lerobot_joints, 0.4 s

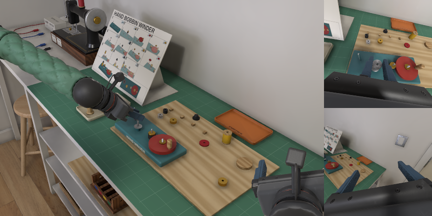R joints 13 56 20 138 -114 60 -10, 627 -396 300, 89 42 -17, 45 -79 43, 110. L joints 107 54 -111 133 -139 63 83, 715 160 94, 75 -16 -65, -21 -98 0, 27. Torso joints 498. Camera 129 -547 716, 59 60 -54, 71 -70 1
{"right_j1.pos": 13.3, "right_j2.pos": 55.7, "right_j3.pos": 20.3, "right_j4.pos": 137.9, "right_j5.pos": -113.8, "right_j6.pos": 59.9, "right_j7.pos": -10.0, "right_grip.pos": 100, "left_j1.pos": 106.5, "left_j2.pos": 54.4, "left_j3.pos": -110.9, "left_j4.pos": 132.9, "left_j5.pos": -139.0, "left_j6.pos": 62.8, "left_j7.pos": 83.0, "left_grip.pos": 24, "t1.pos": 498.4}

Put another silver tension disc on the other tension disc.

{"right_j1.pos": 13.3, "right_j2.pos": 55.6, "right_j3.pos": 20.3, "right_j4.pos": 137.9, "right_j5.pos": -113.8, "right_j6.pos": 59.9, "right_j7.pos": -10.0, "right_grip.pos": 100, "left_j1.pos": 105.4, "left_j2.pos": 54.3, "left_j3.pos": -111.0, "left_j4.pos": 132.8, "left_j5.pos": -140.3, "left_j6.pos": 62.7, "left_j7.pos": 83.4, "left_grip.pos": 14, "t1.pos": 498.4}
